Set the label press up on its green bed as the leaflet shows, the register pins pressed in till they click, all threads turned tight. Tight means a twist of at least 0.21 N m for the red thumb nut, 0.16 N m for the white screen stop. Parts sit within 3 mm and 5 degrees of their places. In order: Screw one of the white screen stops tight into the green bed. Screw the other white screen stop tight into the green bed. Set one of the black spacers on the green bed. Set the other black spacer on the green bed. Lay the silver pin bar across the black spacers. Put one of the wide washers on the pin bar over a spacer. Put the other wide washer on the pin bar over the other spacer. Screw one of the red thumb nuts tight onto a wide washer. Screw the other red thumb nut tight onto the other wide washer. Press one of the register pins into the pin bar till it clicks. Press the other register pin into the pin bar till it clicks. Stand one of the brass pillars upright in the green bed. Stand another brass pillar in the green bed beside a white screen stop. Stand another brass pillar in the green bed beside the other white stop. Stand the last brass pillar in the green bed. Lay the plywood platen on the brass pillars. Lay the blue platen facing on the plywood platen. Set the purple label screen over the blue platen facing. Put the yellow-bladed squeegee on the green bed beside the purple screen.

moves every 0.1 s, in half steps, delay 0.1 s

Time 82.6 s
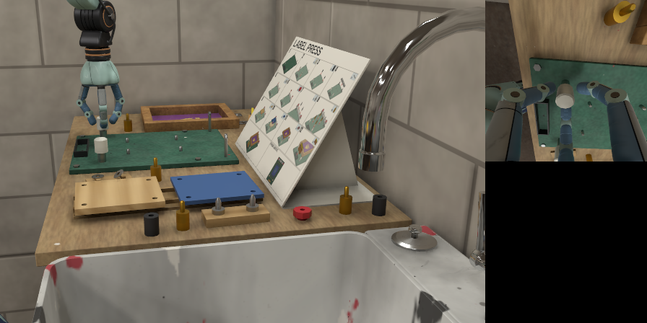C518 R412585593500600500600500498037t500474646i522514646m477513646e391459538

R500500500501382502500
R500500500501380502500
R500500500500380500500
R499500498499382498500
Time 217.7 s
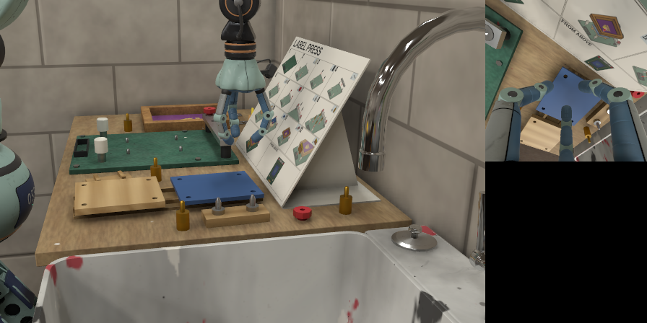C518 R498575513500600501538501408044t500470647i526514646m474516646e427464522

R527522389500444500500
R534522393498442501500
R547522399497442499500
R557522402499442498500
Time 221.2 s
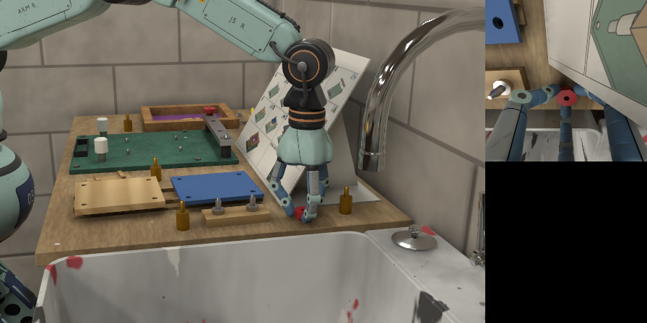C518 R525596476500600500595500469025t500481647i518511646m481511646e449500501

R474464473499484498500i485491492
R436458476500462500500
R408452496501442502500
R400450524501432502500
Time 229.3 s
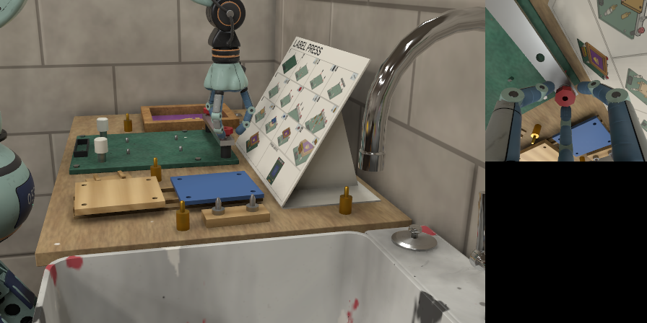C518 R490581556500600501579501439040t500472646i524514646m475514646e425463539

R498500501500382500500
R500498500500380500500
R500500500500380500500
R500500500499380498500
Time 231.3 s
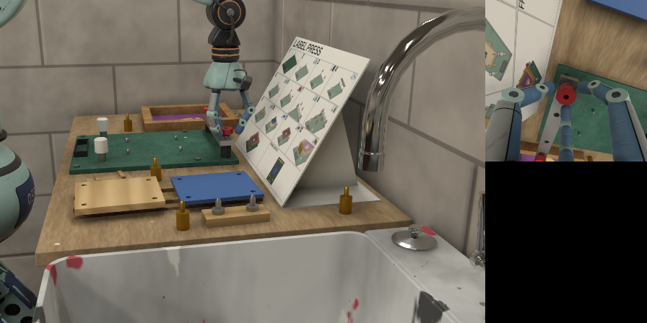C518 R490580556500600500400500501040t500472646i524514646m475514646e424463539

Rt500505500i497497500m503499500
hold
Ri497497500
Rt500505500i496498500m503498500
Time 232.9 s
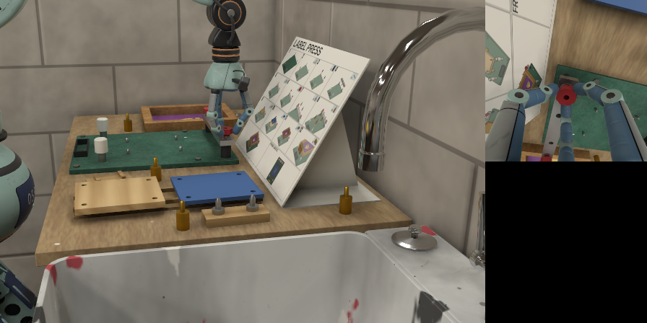C518 R490581556500600500403500526026t500479646i518510646m482510646e424463539

R500498500500620500500t500510496i486492493m512493494
R500500500500620500500t500512495i484492492m514492493
R500500500500618500500i483491491m515492492
R500498500500618500500
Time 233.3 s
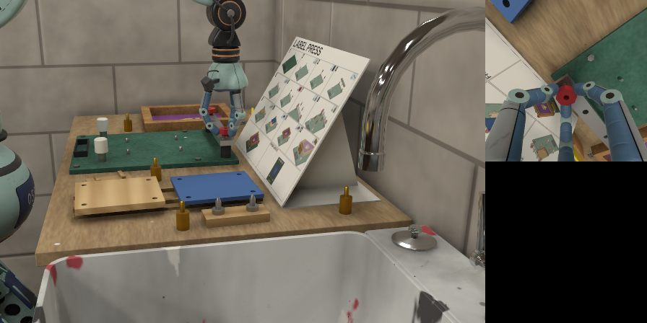C518 R490581556500600500461500592025t500479646i518510646m482510646e424463539

R500498500500618500500
R500500500500618500500
R500498500500620500500
R500498500500618500500
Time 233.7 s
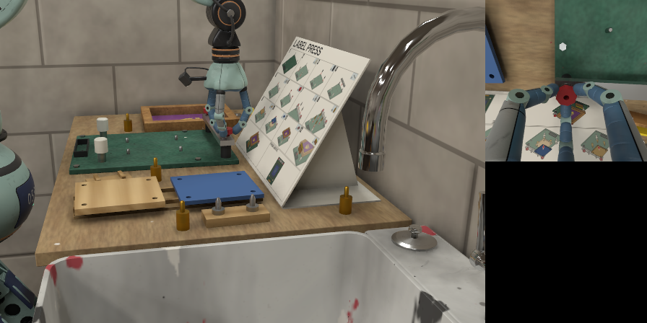C518 R490581556500600500547500588025t500479646i518510646m482510646e424463539

R500498500500618500500
R500498500500618500500
R500498500500620500500
R500498500500618500500
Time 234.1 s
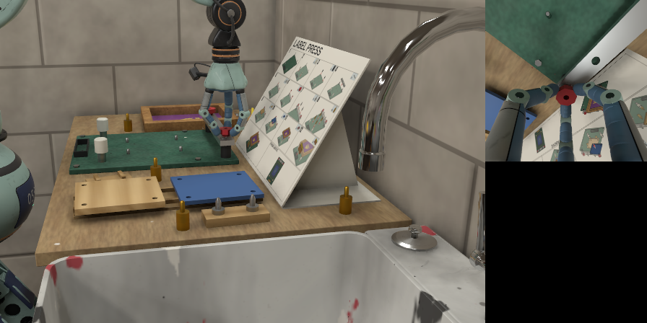C518 R490581556500600500598500518025t500479646i518510646m482510646e425463539

R500498500500618500500
R500498500499618498500
R500498500499620498500
R500498500500620500500
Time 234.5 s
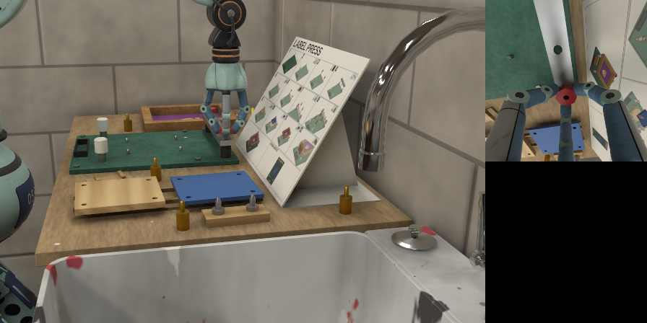C518 R490581556500600500576500435025t500479646i518510646m482510646e424463539

R500500500500620500500
R500500500500620500500
R500498500500618500500
R500498500500620500500
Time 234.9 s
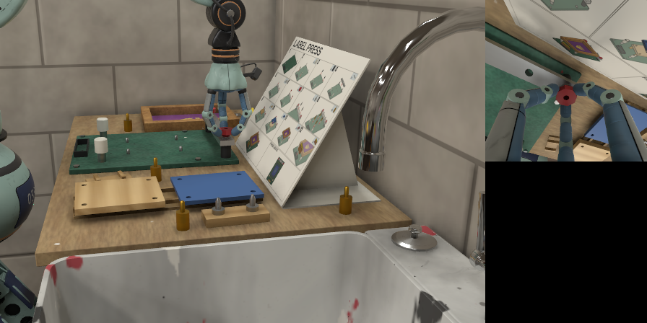C518 R489581556500600500496500400025t500479646i518510646m482510646e425463539

R500498500500620500500
R500498500500620500500m514493493
R500500500500610500500
R500498500500568500500
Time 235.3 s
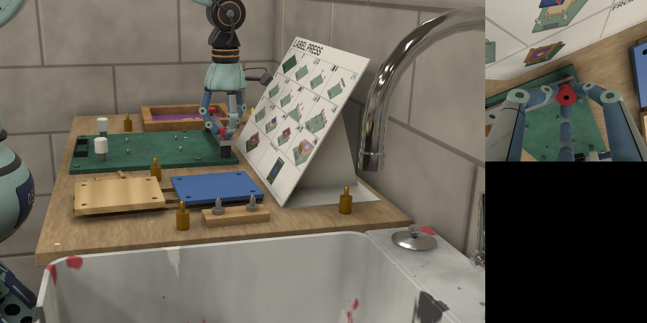C518 R490581556500600501420500440025t500479646i518510646m482510646e424463539

R500498500500526500500
hold
hold
R500498500500502500500t500509496i487493494m511495495
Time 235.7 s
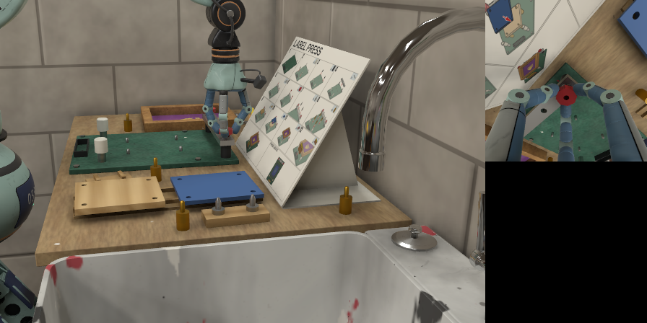C518 R490581556500600501409500458025t500479646i518510646m482510646e424463539

Rt500503499i495498498m504498499
Rt500499500i501501500m499500500
R500500500500490500500t500497500i503502500m497501500
R500500500500448500500t500495500i504502500m496502500
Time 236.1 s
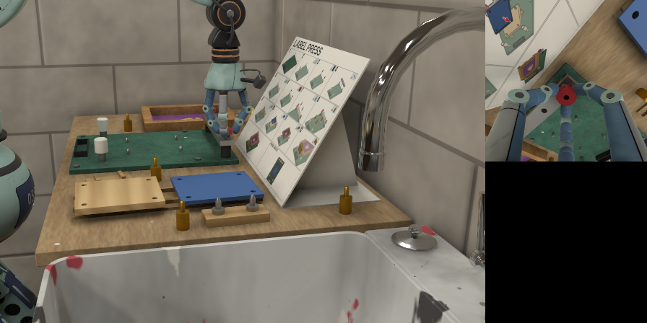C518 R490581556500600501409500459028t500478646i519511646m481511646e424463539

R500500500500404500500t500494500i505503500m495503500
R500500500500384500500t500496500i504502500m496503500
R499500498500382500500m498502500
R499500498500382500500
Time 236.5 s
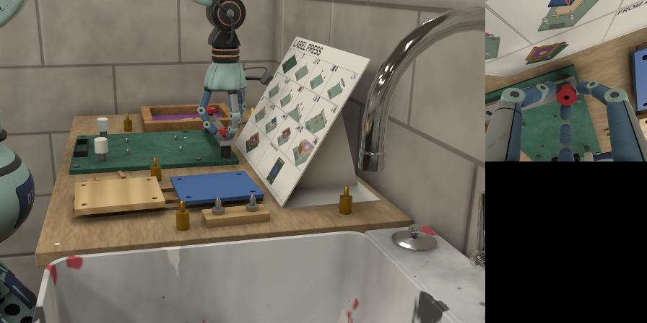C518 R490581556500600501448500415038t500473646i523514646m477513646e424463539

R500500500500382500500
R500500500500382500500
R500500500500382500500
R500500500500380500500
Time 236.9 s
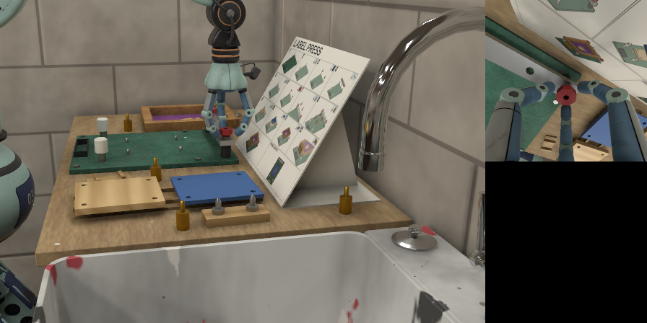C518 R490581556500600500545500410039t500472646i524514646m476514646e424463539

R500500500500382500500
R500500500500382500500
R500500500500382500500
R500500500500382500500
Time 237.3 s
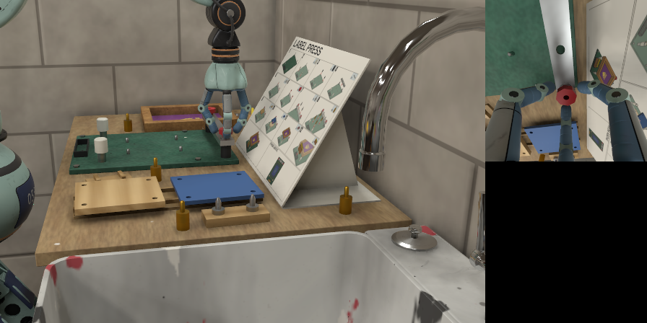C518 R490581556500600500598500479040t500472646i524514646m476514646e424463539

R500500500500382500500
R500500500500380500500
R500500500500380500500
R500500500500382500500
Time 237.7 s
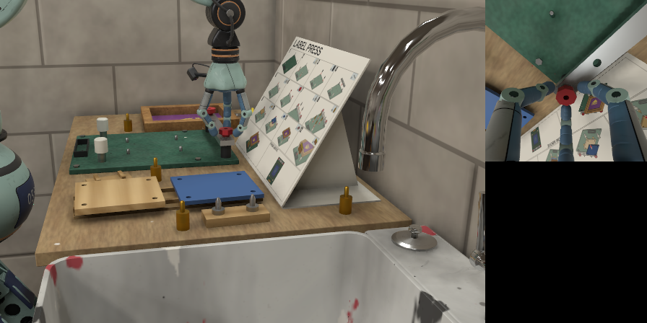C518 R490581556500600501577500564040t500472646i524514646m476514646e424463539

R500500500500380500500
R500500500500380500500
R500500500500384500500
R500500500500384500500
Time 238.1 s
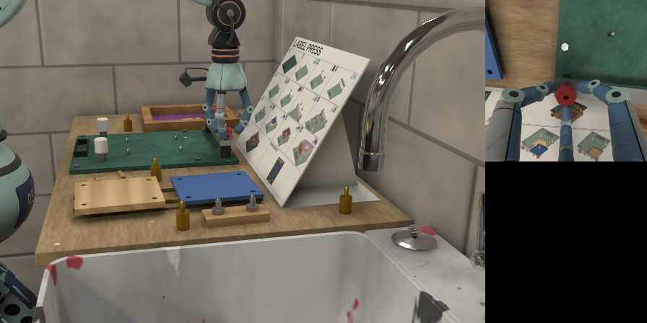C518 R490581556500600501498499600040t500472646i524514646m476514646e424463539

R500500500499382498500
R500500500499380498500
R500500500500382500500
R500500500500380500500
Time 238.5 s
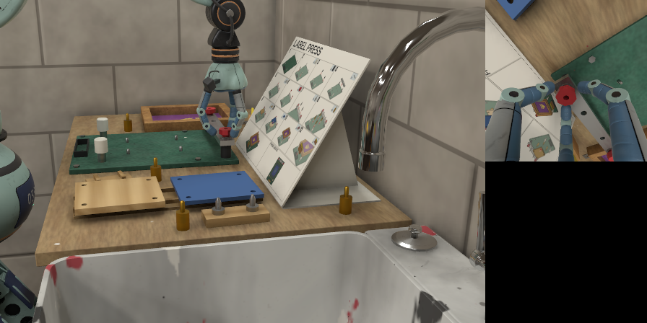C518 R490581556500600501421500561040t500472646i524514646m476514646e424463539

R500500500500388500500
R500500500500430500500
hold
hold
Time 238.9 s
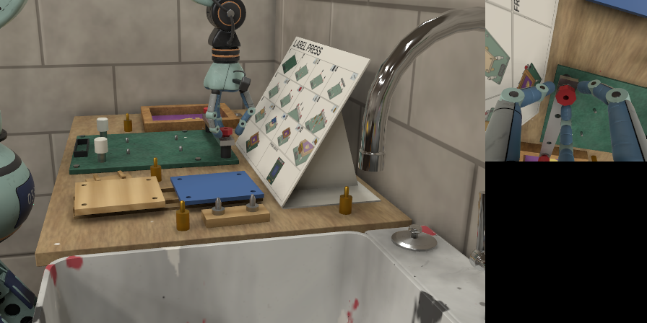C518 R490581556500600501400500501040t500472646i524514646m476514646e425463539

hold
Rt500504500i496498500m504498500
hold
Rt500504500i496498500m504498500
Rt500504500i496498500m504498500
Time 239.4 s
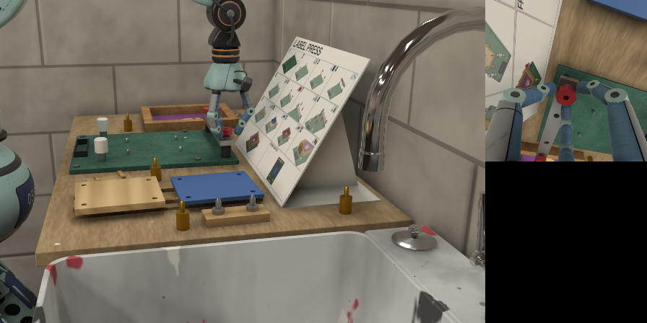C518 R490581556500600501400500501034t500475646i522513646m478513646e424463539

Rt500504500i496498500m504498500
Rt500504500i496498500m504498500
Rt500501500i498498499m502498499
Rt500506497i492495496m508495496
Rt500511495i486491492m514491492
Rt500513494i484491491m516491491
R500500500500526500500t500512495
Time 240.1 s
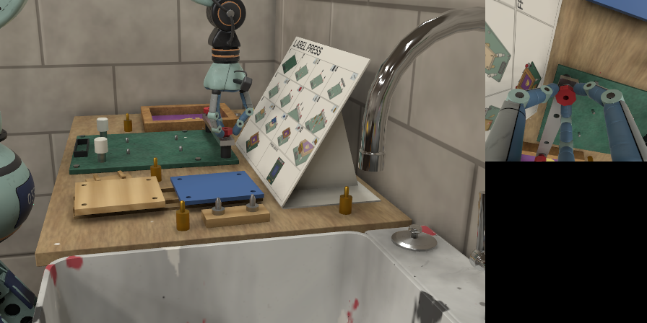C518 R490581556500600501400500501026t500479646i518511646m482511646e425463539

R500498500500574500500i485491492m515491492
R500498500500606500500
R500498500500618500500
R500498500500620500500
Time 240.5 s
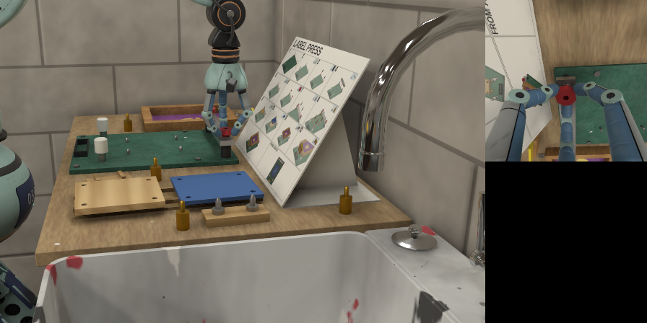C518 R490581556500600501411500546025t500480646i518510646m483511646e424463539

R500498500500618500500
R500498500500620500500
R500500500500618500500
R500498500501620502500m513489493
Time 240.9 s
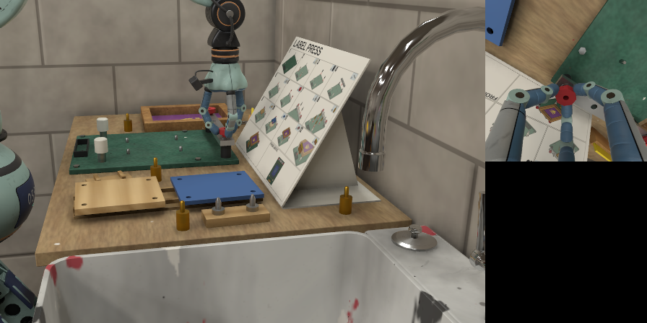C518 R490581556500600501481500598025t500480646i518510646m483511646e424463539

R500498500501620502500
R500500500500618500500
R500498500500618500500
R500498500500618500500
